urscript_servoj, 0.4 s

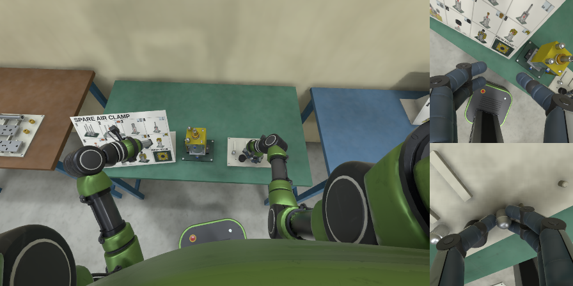R joints 19 -2 76 42 -64 97, 453 -276 29, 0 0 -100, -65 -76 0, 11, tips 0 -14 145, 12 13 146, -12 14 147. L joints 12 -14 136 45 -92 103, 442 202 341, 40 -2 -92, 29 -95 14, 39, tips 0 29 146, 12 -27 146, -12 -28 146. Torso joints 816. Base. Camera 94 -12 1001, 44 -8 -89, -19 -98 0
servoj([0.3229, -0.0350, 1.3320, 0.7274, -1.1161, 1.6850]) # right
rq_move(233) # right
set_thumb([0.000, -0.014, 0.145]) # right
set_index([0.012, 0.013, 0.146]) # right
set_middle([-0.012, 0.014, 0.147]) # right
servoj([0.2071, -0.2435, 2.3790, 0.7903, -1.5978, 1.7896]) # left
rq_move(175) # left
set_thumb([0.000, 0.029, 0.146]) # left
set_index([0.012, -0.027, 0.146]) # left
set_middle([-0.012, -0.028, 0.146]) # left
set_torso([0.816])
set_base([0.000, 0.000, 0.0000])

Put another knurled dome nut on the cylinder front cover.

servoj([0.2709, -0.1341, 1.5638, 0.7663, -1.0994, 1.7032]) # right
rq_move(255) # right
set_thumb([0.000, -0.004, 0.141]) # right
set_index([0.012, 0.005, 0.143]) # right
set_middle([-0.012, 0.006, 0.144]) # right
servoj([0.2081, -0.2444, 2.3800, 0.7910, -1.5981, 1.7889]) # left
rq_move(174) # left
set_middle([-0.012, -0.029, 0.147]) # left
set_base([0.000, 0.000, -0.0004])
